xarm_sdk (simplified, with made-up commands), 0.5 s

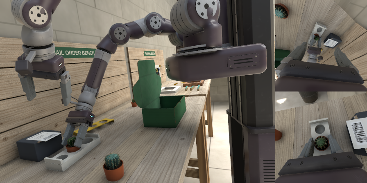R 522 161 53, 16 66 -74, 97 -24 0, 49. L 487 276 245, 27 -35 -90, 96 10 26, 94. Base. Camera 151 720 301, 18 -97 -15, -98 -16 -13
right.set_servo_cartesian([521.7, 161.3, 52.9, 179.8, -42.6, 76.4])
right.set_gripper_position(445)
left.set_servo_cartesian([487.0, 275.7, 244.9, 164.1, 21.3, 90.0])
left.set_gripper_position(850)
base.move(0.0, 0.0, 0.0)

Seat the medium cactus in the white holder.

right.set_servo_cartesian([522.6, 161.3, 47.1, 179.7, -42.6, 76.4])
right.set_gripper_position(432)
left.set_servo_cartesian([487.1, 275.9, 244.8, 164.2, 21.3, 90.0])
